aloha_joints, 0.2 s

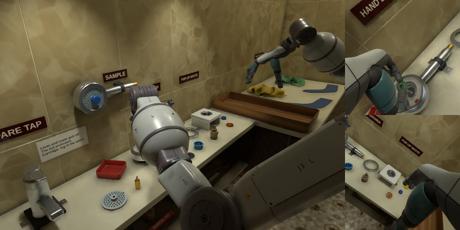R joints 31 59 5 144 53 -97 42, 504 -328 1064, 0 0 -100, 100 0 0, 119, tips 21 -14 152, 30 130 154, 6 130 155. L joints 63 31 -34 92 44 -73 6, 819 170 886, -1 0 -100, -90 44 1, 10, tips 24 -36 133, 26 -77 136, 8 -55 80. Torso joints 481. Camera 226 749 1348, 55 -73 -39, -80 -60 -2
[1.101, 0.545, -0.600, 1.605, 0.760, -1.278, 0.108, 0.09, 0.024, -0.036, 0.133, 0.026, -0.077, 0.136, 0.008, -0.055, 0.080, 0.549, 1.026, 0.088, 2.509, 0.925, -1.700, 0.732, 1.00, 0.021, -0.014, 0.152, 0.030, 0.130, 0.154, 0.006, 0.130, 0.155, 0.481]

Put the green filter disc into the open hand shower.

[1.119, 0.534, -0.606, 1.571, 0.777, -1.299, 0.099, 0.00, 0.024, -0.041, 0.131, 0.027, -0.071, 0.133, 0.008, -0.056, 0.080, 0.549, 1.026, 0.088, 2.508, 0.925, -1.699, 0.732, 1.00, 0.021, -0.014, 0.152, 0.030, 0.130, 0.154, 0.006, 0.130, 0.155, 0.481]
